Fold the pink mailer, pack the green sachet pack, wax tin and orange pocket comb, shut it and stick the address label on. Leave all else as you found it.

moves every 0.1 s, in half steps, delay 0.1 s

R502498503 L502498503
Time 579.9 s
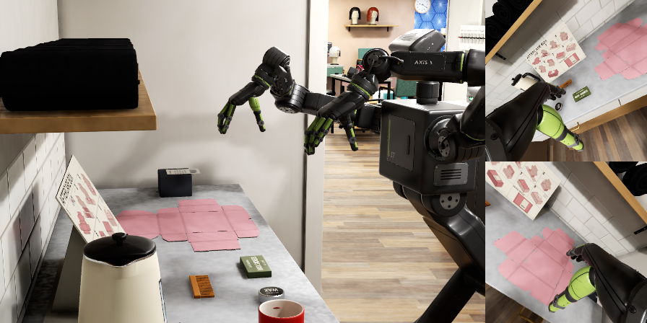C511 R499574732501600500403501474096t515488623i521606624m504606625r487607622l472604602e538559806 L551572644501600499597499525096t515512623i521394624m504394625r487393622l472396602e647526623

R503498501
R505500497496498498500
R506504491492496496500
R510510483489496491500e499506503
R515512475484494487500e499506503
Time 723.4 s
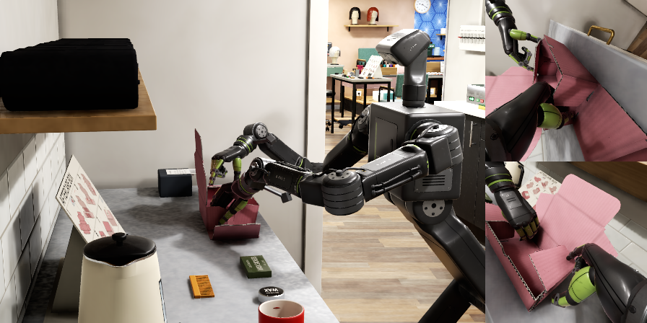C511 R484623758484594472429469437055t515499624i516594625m506544575r490540566l479539560e562627815 L483637709441581492513500401000t515457624i520445626m503447624r488449621l473450609e556595627

R503506486532490493500
R500508490532496490500i500499501
R497510492532502490500 Lt504470484r499500500
R497510495532510490500
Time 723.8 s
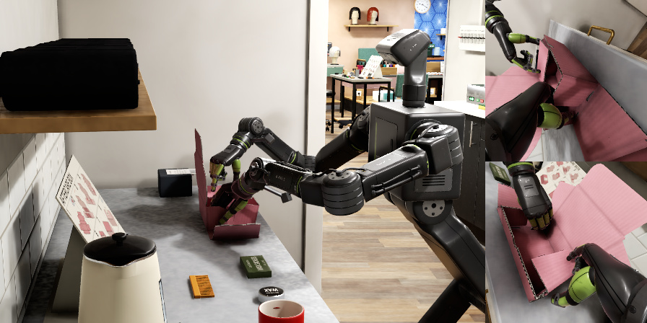C511 R485625757490599492433487427055t515499624i515594625m506544575r490540566l479539560e555622814 L484637709441581492513500401000t515457624i520445626m503447624r488449621l473450609e556595627

R496508498530514491500
R494508502527520494500
R492506506523522494500i499500500
R495504506515516497500
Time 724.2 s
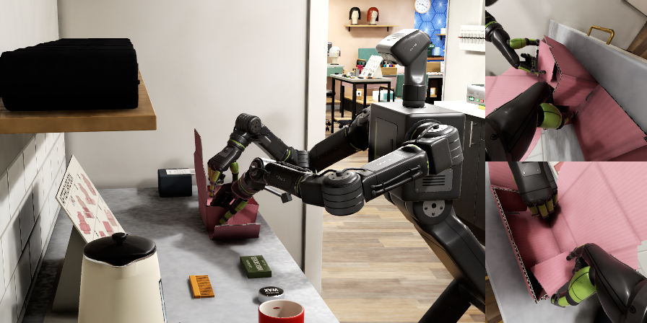C511 R484627758496599515425507434055t515499624i516594625m506544575r490540566l479539560e548618810 L484637708441581492513500401000t515457624i520445626m503447624r487448621l473450609e556595627

Ri498497500
R501504504
Li499528484m502507497r501503499
Rt501494501i496501501
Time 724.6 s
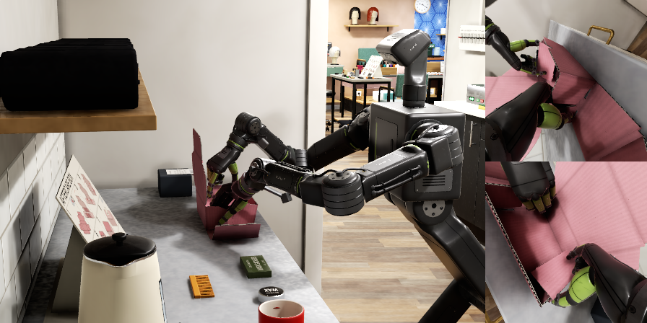C511 R483627758498598521422511439056t514499624i517596625m506544575r490540566l479539560e547617809 L483637708441580492513500401000t514458624i520446625m503447625r487448622l472449609e556595627

R506504508499508498500t501487499i496509499
R508504512497512499500t502487497i497510497 Lt505469485m500506498l501502499
R510504510497514499500t502491497i497507497
R510502508497512499500i498504498
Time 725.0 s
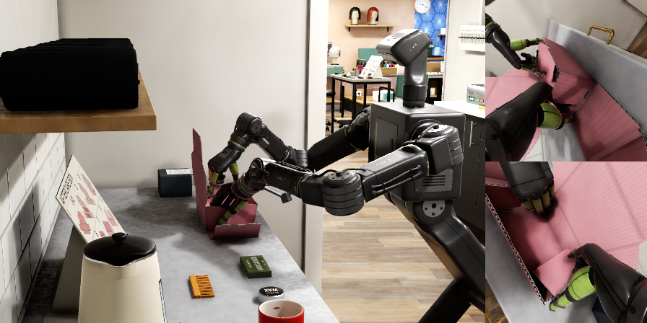C511 R484627759498598520419510442071t515488623i515604624m506544575r490540566l479539560e548617810 L483637708441580492513500401000t515458624i520446625m505446625r487448622l472449609e556595627

R509502506499512498500t500501500
R509500506499512498500t499504501
R511500505496512498500i497499500
R512500507496512498500i497498500
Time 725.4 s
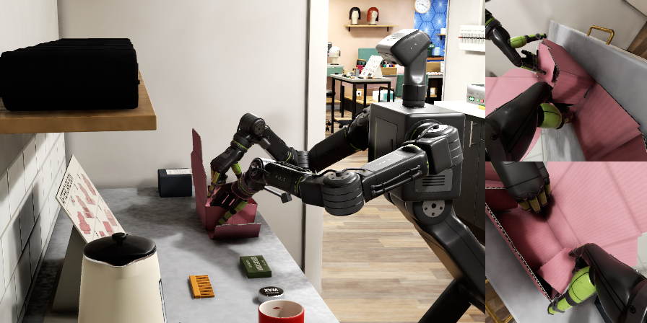C511 R486628759500598518415510448075t516486622i515609622m506544575r490540566l479539560e549618810 L483637708441581492513500401000t514458624i520446625m505447625r487448622l472449609e556595627

R509500506497512499500i497497501
R508502504497512499500i497496501
R513506501494520499500i497495502
R517508500493526500500i497493503 Lt506469484i499527485m500506497
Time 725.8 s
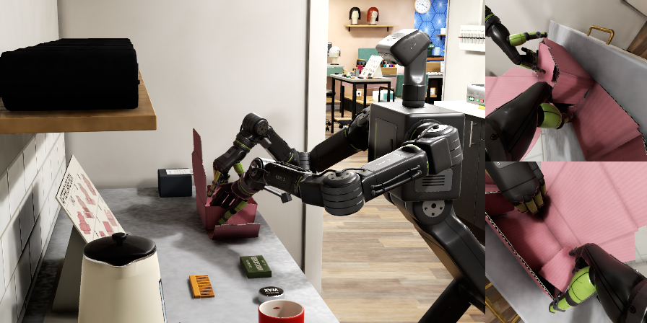C511 R488628759502599514411508456075t514488622i515612621m506544575r490540566l479539560e550620810 L483637709441580492513499401000t514458624i520446625m505446625r487448622l472449609e556595627

R513514501497520502500t502500501i497489504
R507522500502512503500i498489504
R503526501508510502500i497487504
R503528501512508499500i498486505
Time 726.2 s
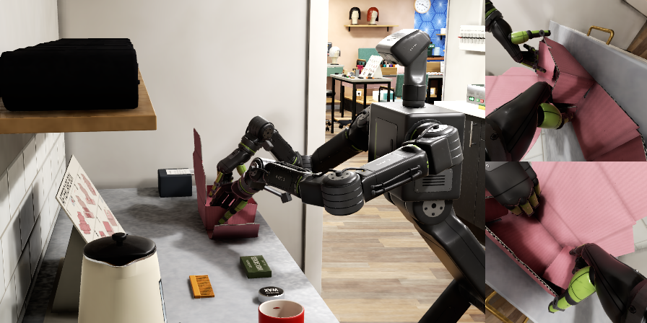C511 R490629758499599511406503466076t515487623i515612621m506544575r490540566l479539560e552622810 L483637709441580492513499401000t514458624i520447625m504446625r487447622l472448609e556595627

Rt500502501i498485505
R500522507504506492500t500503501i499483505
Ri499482506
Rt501507502i499481506
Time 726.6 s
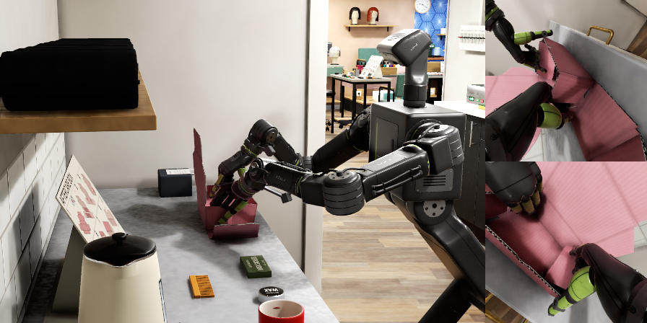C511 R490630757496599515405501468080t514483621i515612621m506544575r490540566l479539560e552623809 L484637708441580492512499401000t514458624i520447625m504446625r487447622l472448609e556595627

Rt501507503i499482506
R501522509506506491500t501506503i500488504
R502522511510508493500i500490504
R502522511513510494500
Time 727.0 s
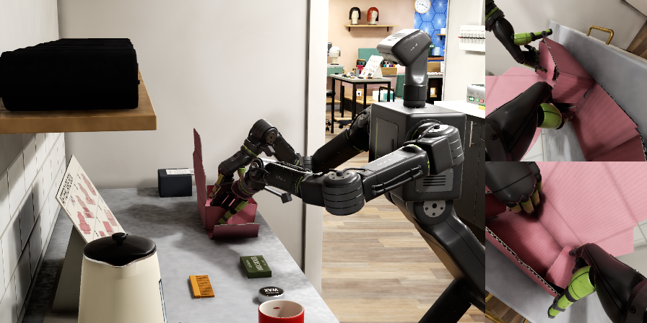C511 R490630757496599516405501469080t514483621i516611622m506544575r490540566l479539560e552623809 L484637708441580492513499401000t514458624i520447625m504446625r487447622l472448609e556595627

R503524512513510494500i498491503 Lt507469484r501504498l502504499
R503526512517510493500
R501526512522510493500t501515504i497487504m500500499
R501528512523510494500t501530505i497473507m500500497r500500498l500500498
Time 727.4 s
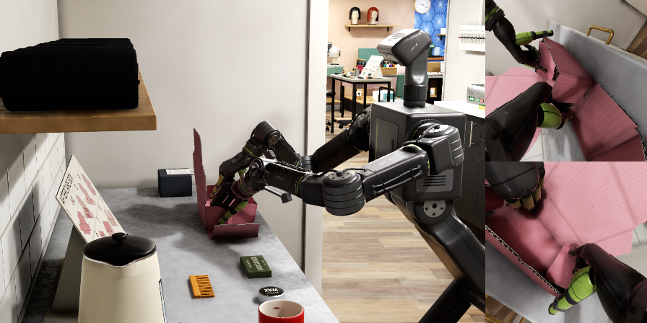C511 R490630758493597524404500472077t514486622i518612621m506544575r490540566l479539560e551623808 L484637708441580492512499401000t514458624i520447625m504446625r487447622l472448609e556595627

R500530514524512493500t502544504i498458507r500500497
R497532514527514494500t503544502i498455506m500500497r500500497l501500497 Lt508468484i499525486l503505498
R494530516527516494500t504535499m500500497r500500497
R496522512518512495500t502506500i499487499m500500497r500500497l501501497
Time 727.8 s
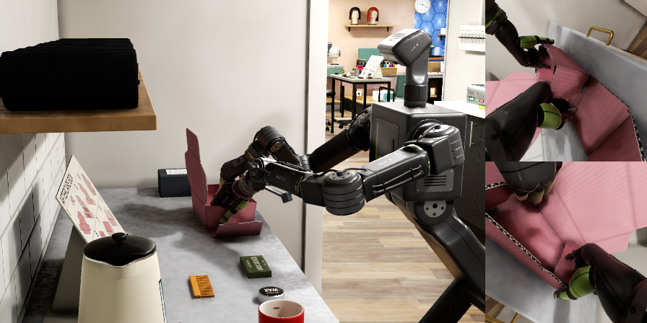C511 R490632758491591539403501476029t513519627i518581629m506544571r490540563l479539557e549622805 L484637709441580492512499401000t514459624i520448625m504446625r487445622l472446610e556595628

R502516506511506495500t500498499i498498497m500500503r500500502l500500502
R503516508t499485499i497513495m500500505r500501504l500500502
R502516511t500476498i497527493
Rt500468499i497544494r500500502l500500502 Lt509467483i499523487
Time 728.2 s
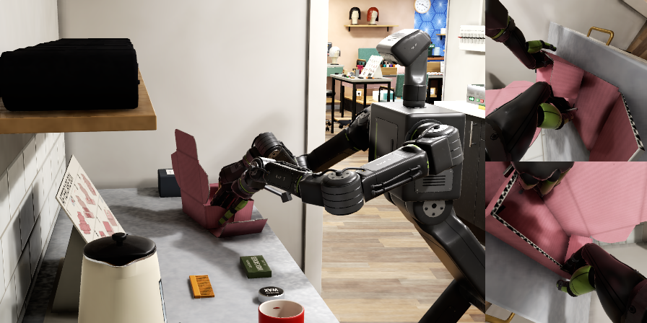C511 R490635759494588548402504480021t515521625i516570624m506544573r490541564l479539558e547621803 L484637709441580492512499401000t514459625i520448625m504446625r487446622l472447610e556594628

Ri498545494m500499501
R501500502500500500500i499534493 L500498500500500500500
Ri499525492m500497500
Rt500499500m500497500
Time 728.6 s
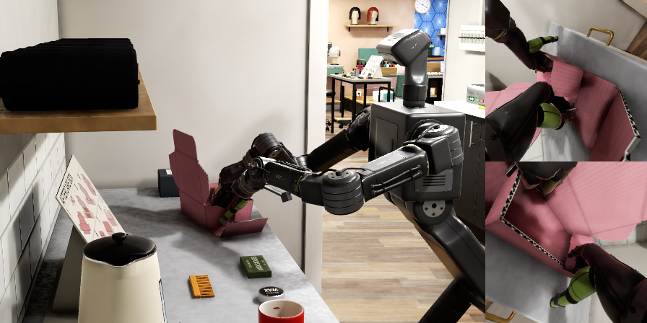C511 R490635758494588548402505480069t515494624i515611621m506545575r490541566l479539559e547621803 L484636709441581492511499401000t514459625i520448625m504446625r487446622l472447610e556594628

Ri499500500m500498500 L502502496
Ri499494503
R503502505i499490505 L503506493
R504508509500502500500i499487506 L502512489500494500500
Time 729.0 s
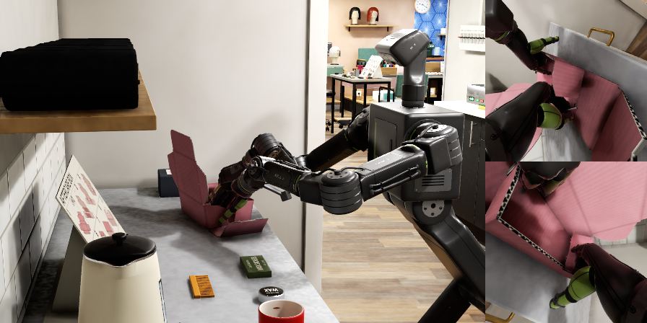C511 R489635759494587548402505480073t515493624i515619617m506543574r490541566l479539559e547621803 L484636710441581493511499401000t515460625i520448625m504446625r487446622l473448609e556594628

R505512514501504497500i499485507 L503518483502492499500
R505512514i499483507m500499501 L501518484i499522488
R505512514i499481507m500499502 L501518487
Ri499482506r500499501
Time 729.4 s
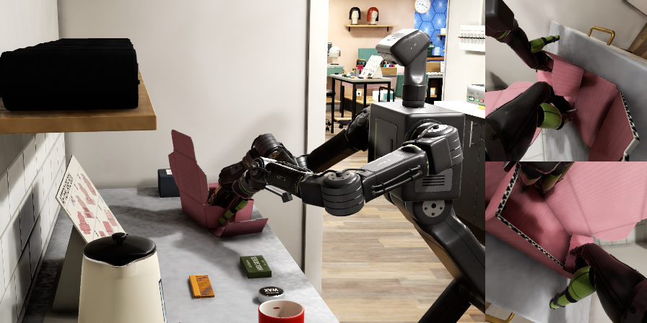C511 R489635759493587548402504480070t515493624i516611621m506543573r490541565l479539559e547622803 L484636709441580493513500401000t513460625i520449624m504446625r487444623l472446610e556595627

Ri499481506
R505510514498504497500t500495499i498488504r499499501
R505500511488504493500 Lt511466483i499521489m500506497r501507497
R506488508479502490500m500499502
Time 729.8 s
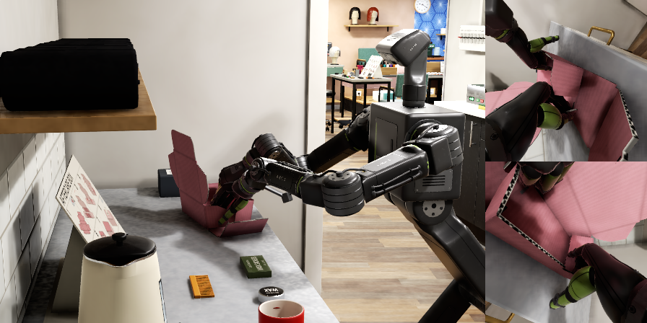C511 R489635759493588547402503479067t515491624i516603625m506543574r490540566l479539559e548622804 L484636709440580493512500401000t513460625i520449624m504446625r487445623l472446610e556595627

R506480505474498491500i497496501
R505474504472494490500i497500500r500501500
R505472504470492489500i498503499
R503476505473492489500i499505499m500500499
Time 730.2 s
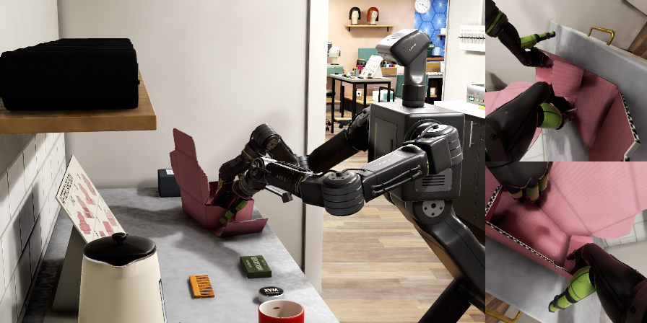C511 R490631759498595531403506476067t515488623i515597626m506543576r490540566l479539559e549622806 L484637709441580492513500401000t514460625i521448625m504446625r487445622l473447610e556595627

R502486503484496494500i499506498
Ri499507498
Ri500507498
R502498499498500501500i500506498m500500499 Lt510466482r500505498l501505498
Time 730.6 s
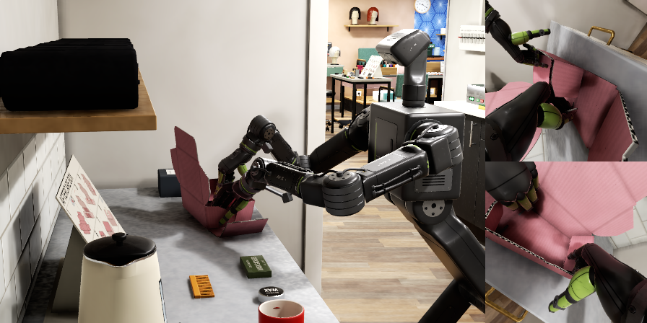C511 R491628759502598519404508472069t515488623i514601625m506543575r490540566l479539560e550622807 L484637709441580492513500401000t515460625i521448625m504446625r487446622l473448609e557595627

Ri500504499
Ri500503499
R497498499500498500500m500499499
R485498506497490499500
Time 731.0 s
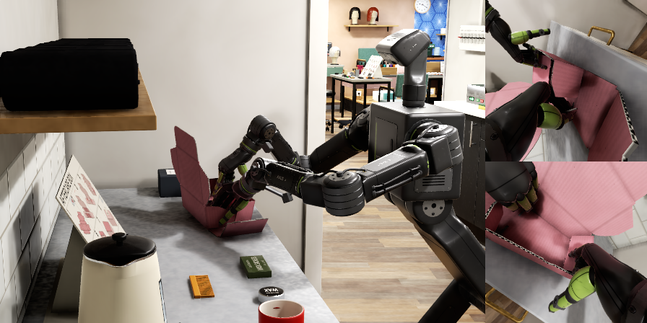C511 R491628759502598518404507471072t515488623i515606624m506544574r490540566l479539560e550622807 L484637709441580492513500401000t515460625i521448625m504446625r487446622l472449609e557595627

R473500514496482498500i500501500
R469500519495480496500
R467498520494480499500i500499500m500500501
R466498518494480499500
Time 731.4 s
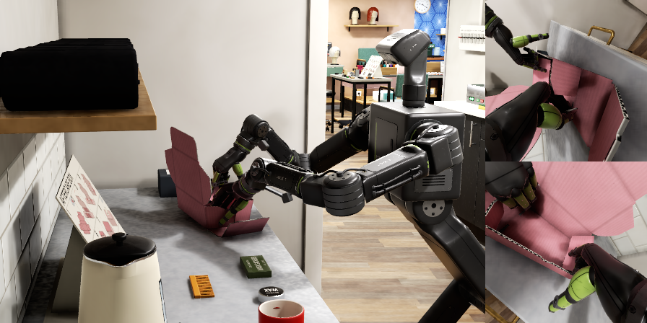C511 R486628761502599516409508460072t515488623i516608623m506543573r490540566l479539560e550620809 L484637709441580492513500401000t515460625i521448625m504446625r487446622l472449609e557595627

R468500517494482499500
R471502518494484499500i498497501
R476506514497488499500i497496501m500501500
R486512507499496503500
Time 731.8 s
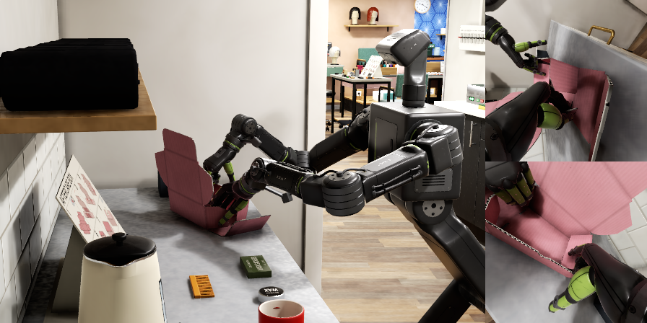C511 R479629765501599512416507447073t515488623i518609622m506543574r490540566l479539560e549618811 L484637709441580492513500401000t515460625i521448625m504446625r487447622l472449609e557595627

R496516501503504505500i496495501
R502518499509508506500i496495501
R501516497509508506500m500500501 Li498520489m501505498l502506498
R502514499i496495501
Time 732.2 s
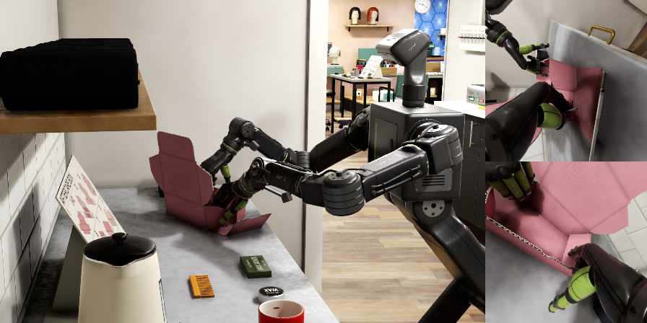C511 R477631765497599513416505446073t515488623i517607623m506544573r490540566l479539560e550619811 L484637709441580492513500401000t514460625i521448625m504446625r486446622l472448609e556595627

Ri495494501
R502512503503502498500i495492502m500500503
Ri495491502
R502512503i495489502
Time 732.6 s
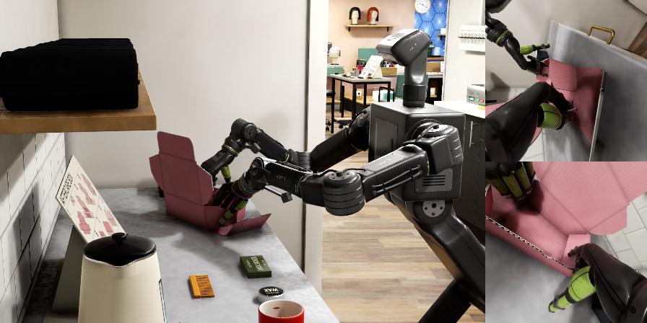C511 R477631765495599514415503447072t515488623i517606623m506544572r490540566l479539560e550619811 L484637709441580492513500401000t514460625i522449625m505446625r486446622l472448610e556595627

Ri495488502m500500504
Ri496488502 Lt511465482i498520490r502506497l503506497
Ri496488503
hold
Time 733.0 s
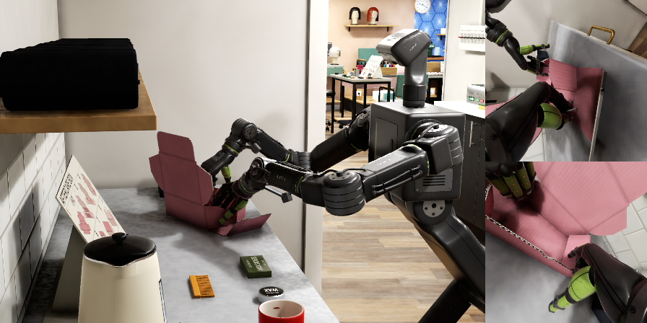C511 R477631764494599514416503447070t515488623i515602624m507543573r490540566l479539560e550619811 L484637709441580492513500401000t514460625i520448625m505446625r487446622l472448609e556595627

hold
Rm499501504
Ri497491501
Ri497492501
Li500519490r500505498l503507497
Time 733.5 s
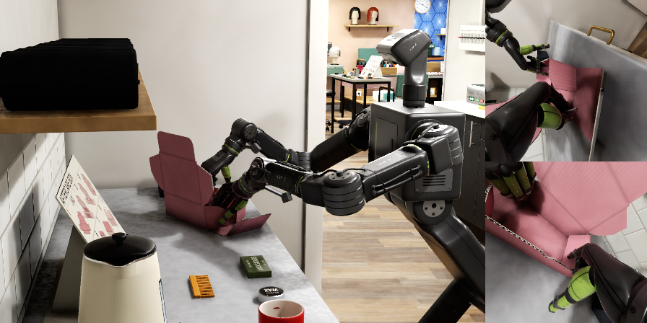C511 R477631764494599514416503447069t515488623i515600625m506543574r490540566l479539560e550619811 L484637709441580492513500401000t514460625i520448625m505446625r488446622l472448609e556595627

R502514503504504495500i496493501
Rm500502503
Ri497493501
hold
hold
Ri497492501m500501504
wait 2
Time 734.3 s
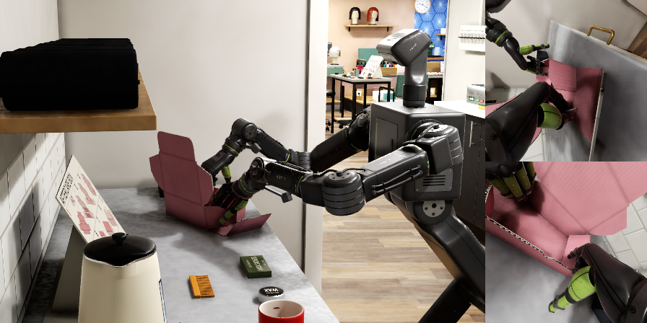C511 R477631764494599515415503447069t515488623i515601625m506543574r490540566l479539560e550619811 L484637709441580492513500401000t514460625i519448625m505446625r487446622l472448609e556595627

Ri497491502
hold
Ri498490502
R501514504t500502501 Lt512465482i500518491r501506497l504507497
R485514503505496497500t500508502i499493502m500501501r500500499
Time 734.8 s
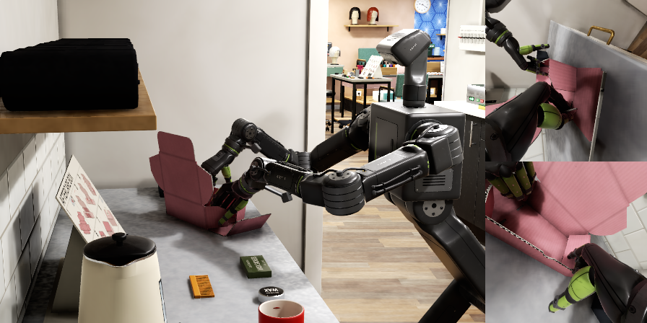C511 R477631764494599515415503447068t515488623i515599626m506543574r490540566l479539560e550619811 L484637709441580492513500401000t514460625i520448625m505446625r487446622l472448609e556595627

R460516501509484499500t500513503i500490502m500500499r500500498l500500498
R441516499510478500500t500523504i500481502m500500497r500500497
R436516498511476502500t501531502i500470501m500500497r500500497l501500497
R451516502513482505500i500473500m500500497r500500497
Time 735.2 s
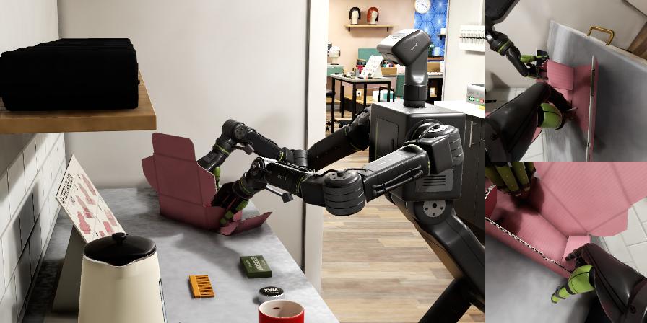C511 R466632763489598518426504433035t515513628i517581628m506544570r490540564l479539557e545616807 L484637708441580492513500401000t515459625i521448625m505446625r487447621l473450609e556595627

R476514504516496509500t501512499i500487499m500500497r500500497l501501498
R493514512518506512500t498484497i498514497m500500504r500500502l500500502
R496516515519508514500t499471497i497532495r500501504l500499504
R497516509521508513500t499473498i496538495m500500504l500499503
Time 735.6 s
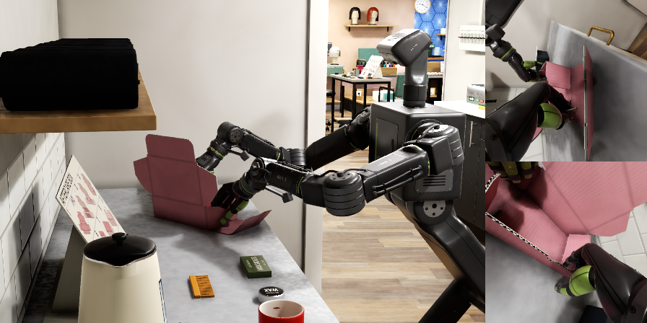C511 R463632763479594528426504432038t515509626i518580626m506544570r490540564l479539558e545616806 L484637708441580492513500401000t515459625i521448625m505446625r487447621l473450609e556595627

R496522508522510514500i495534494m500500504r500500502
R496526508518508512500i495526492m500500504
R496530508
R496534508506506498500i494509495m500500505
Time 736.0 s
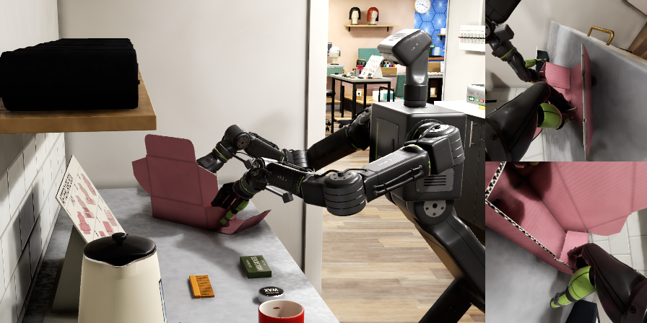C511 R463632763471588537424503435068t515494625i518610622m506544571r490540566l479539559e546617807 L484637708441580492513500401000t515459625i521448625m505446625r487447621l473450609e556595627

R496536508506506498500i493502498
Ri493498500m500500506
R496538508i492495501m500500507
Ri492493502
Ri492490503m500500508
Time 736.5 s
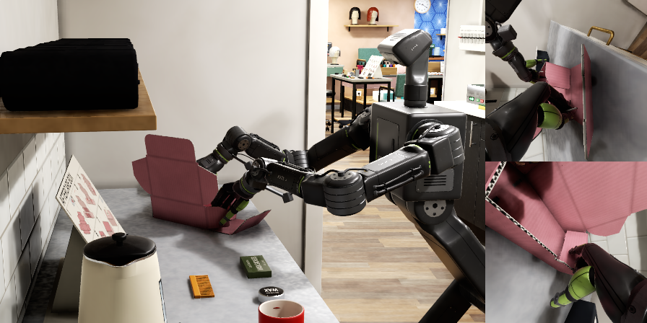C511 R462632763469587538424501435069t515494625i518613621m506544570r490540566l479539559e546617807 L484637708441580492513500401000t515459625i521448625m505446625r487447621l473450609e556595627

Ri492488503m500500509
Ri491486503m499500510
Ri492484504m499501510
Ri492482504m499502510
R497534509505506489500i492480504
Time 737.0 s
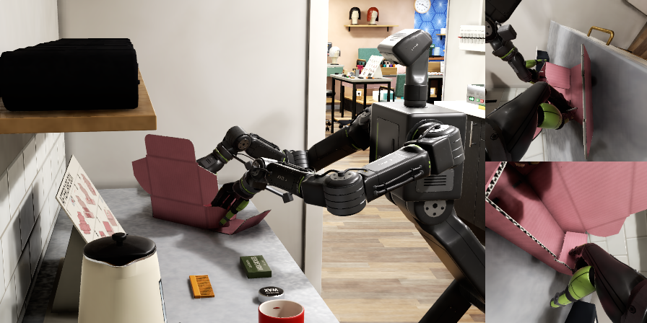C511 R462632763469588537425501434066t515494625i516609622m506541572r490540566l479539559e546617807 L484637708441580492513500401000t515459625i521448625m505446625r487447621l473450609e556595627

R496524508503504486500i493479504
R493514507500504483500i495478504
R491504508500504483500i498480503m500504509
R495498511499504484500m500504508
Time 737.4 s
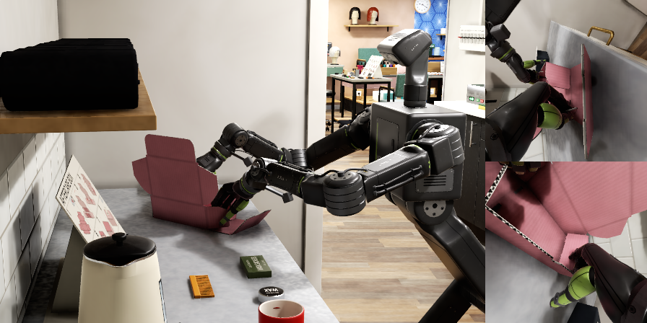C511 R462631762474590534427504432061t515494625i511599625m506542578r490540566l479539559e545616806 L484637708441580492513500401000t515459625i521448625m505446625r487447621l473450609e556595627

R507494514494508485500i500488501
R521492517493512486500i500492501m500500497
R535496515492514488500i500497501m500499495
R541498511490516490500i500501501m500499495
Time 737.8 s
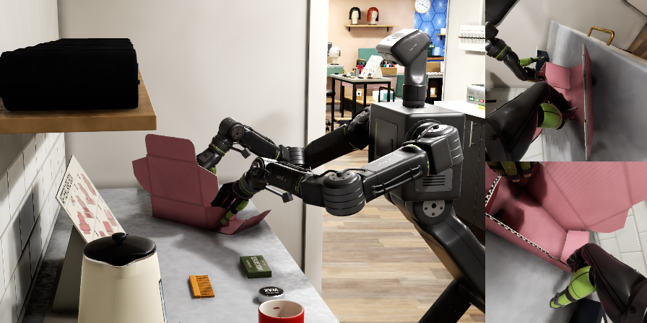C511 R465630764485594530424508435057t515494625i512587627m506544581r490540566l479539559e543614806 L484637709441580492513500401000t516459625i521448625m505447625r487448621l473451608e557595627

R543496507490516490500i500504500m500499496 Lr501503499l501504498
R547498504490514490500i501505500m500500496
R546498503492514491500i502504500
R546498500492514491500i503503500
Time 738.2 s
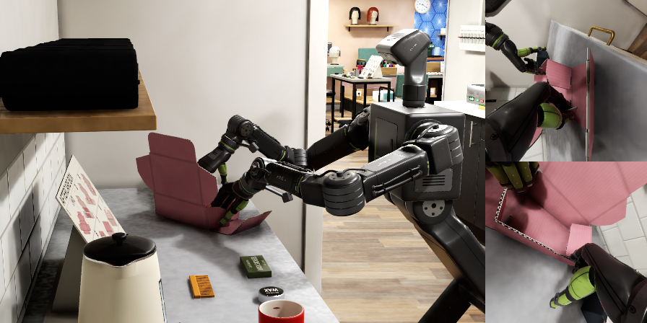C511 R475629766494597524418509443061t515494625i512595626m506543575r490540566l479539559e547616810 L484637709441580492513500401000t516459625i521448625m505447625r487448621l473452608e557595627

R545498498489514491500
R544498494490514492500i502501499
R545498491494516495500i501500499
R545498488497518495500i501500499
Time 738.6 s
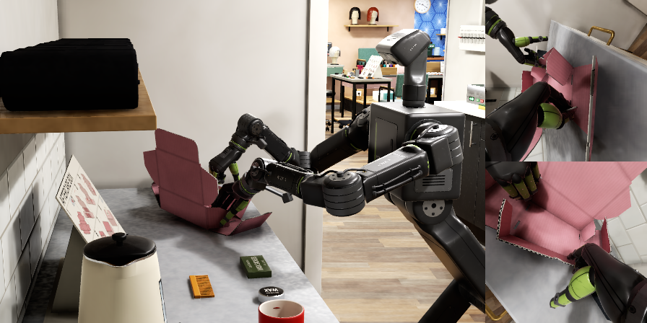C511 R485629765501598517413510452062t515494625i515598626m506544574r490540566l479539559e551619812 L484637708441580492514500401000t516459625i521447625m505447625r487448621l473453607e557595627

R544500487498520497500i501502498
R544500482499522498500i501503498e507508500 Lt509466482i498520491r501503499l500501500
R543500478499522498500i501503497e502498506
R541498479499522498500e497490509
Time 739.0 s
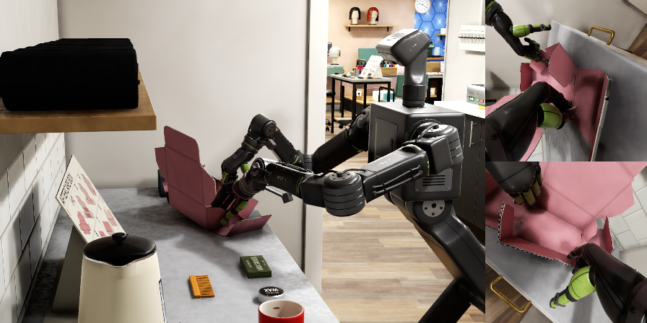C511 R495629763505599515406510467063t515494625i516600624m506544574r490540566l479539559e553622812 L484637708441580492514500401000t517459625i522447625m505447625r488448621l473452608e557595627

R540498477499522498500e495488506
R534498482502518499500i500498501e492488503
Ri500497502 Lt508466482i497521490
hold
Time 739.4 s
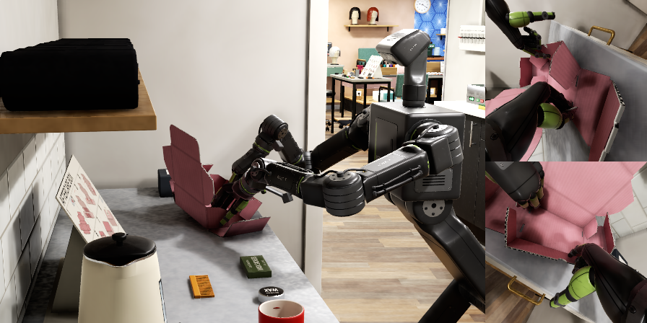C511 R502629759507599514402510481065t515494625i516604623m506544574r490540566l479539559e552619814 L484637708441580492514500401000t517459625i522447626m505447625r488448621l474452608e557595627

R502500499i499495503
Ri499494503
hold
Ri500494502
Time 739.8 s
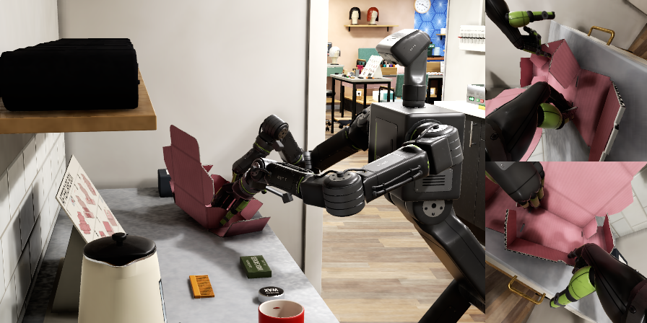C511 R503629759508599514402510480064t515494625i515602625m506544574r490540566l479539559e552619814 L484637709441580492513500401000t516459625i521447626m505447625r488448621l473452608e557595627

hold
Ri500494501
hold
Ri500498500
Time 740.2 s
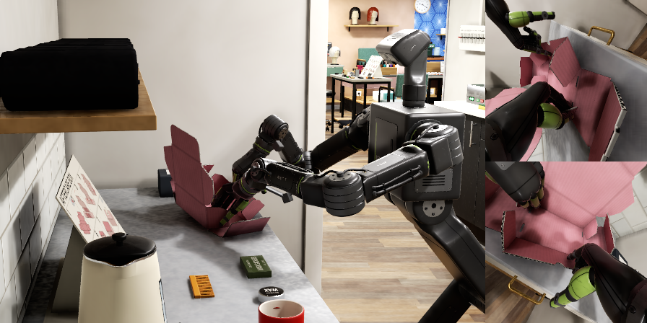C511 R502629759508599514403510480060t515494625i515595627m506544574r490540566l479539559e552619814 L484637708441580492513500401000t516459625i521447626m505447625r488448621l473452608e557595627

Ri500501499
Ri500502498
R498486501497494502500i500503498e501488512
R491458504492484506500i500504497e499466534
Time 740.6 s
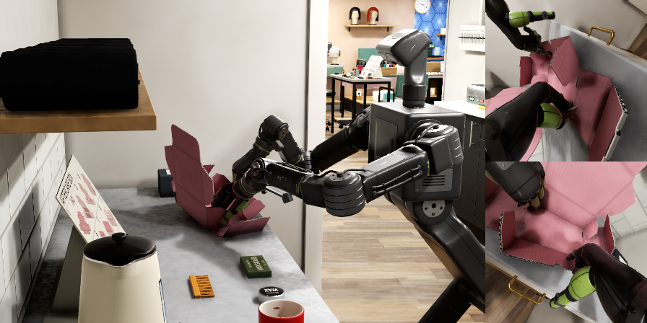C511 R502628759507599513403510478061t515494625i515596626m506544574r490540566l479539559e552618815 L484637708441580492514500401000t516459625i521447626m505447625r488448621l474452608e557595627

R484438508487476509500i500504498e499460534
R478436507486472507500i500502500
R472448502489468505500
R467468494492466503500
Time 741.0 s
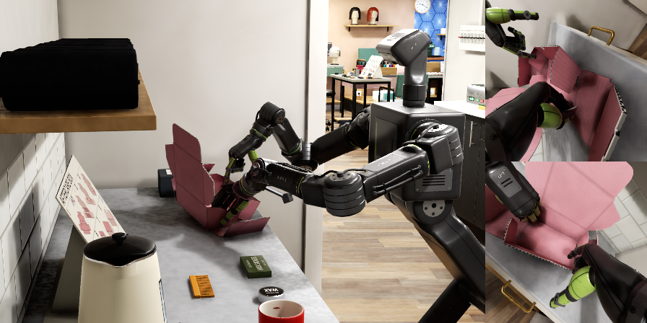C511 R498617760501600506408503461063t515494625i515600624m506544574r490540566l479539559e552612820 L484637709441580492514500401000t516459625i521447626m505447625r488449621l474453608e557595626

R462482487494466502500i500499501
R460492484498466501500
R459496482500464500500 Lt507465482i498521489m500504499r500502499
R460496481499464498500
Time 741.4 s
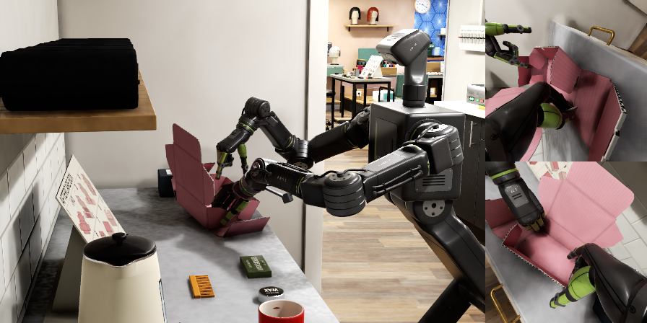C511 R488614757499600502424501435063t515494625i515599625m506544574r490540566l479539559e547609817 L484637708441580492514500401000t516459625i521447626m505447625r488449621l474453608e557595626

R460496481497466499500
R460496481498466501500
R460496481500464500500
R460498481500464500500
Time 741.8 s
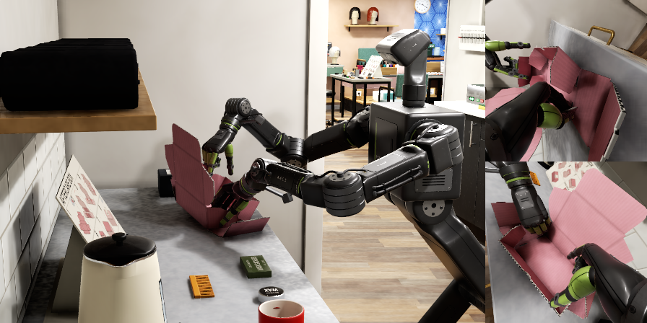C511 R480613753500600501441501419063t515494625i515599625m506544574r490540566l479539559e543607812 L484637708441580492514500401000t516459625i521447625m505447625r488449621l474453608e557595626

R463510484500466500500
R469530487500470500500
R479546490500474500500
R490560492500480500500
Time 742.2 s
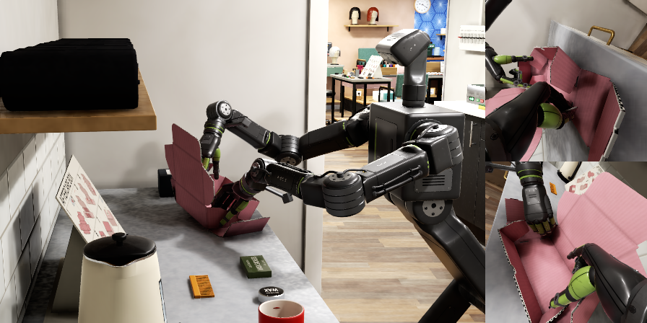C511 R473618750501600500463501407063t515494625i515599625m506544574r490540566l479539559e537604804 L484637708441580492514500401000t516459625i521447625m505447625r488449621l474453608e557595626

R495566496501488502500
R498560497499490503500
R499552498
R501540497500498500500
